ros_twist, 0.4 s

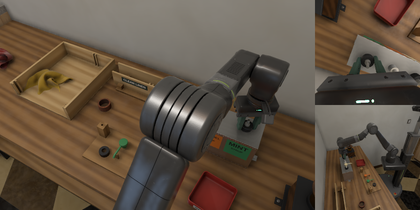R 705 75 158, 0 0 -100, -75 67 0, 37. Camera 184 -73 805, 44 48 -76, 73 -68 -1

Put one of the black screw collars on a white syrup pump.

twist: {linear: {x: 0.000, y: 0.000, z: 0.000}, angular: {x: 0.00, y: 0.00, z: 0.01}}
gripper: {position: 0.048}
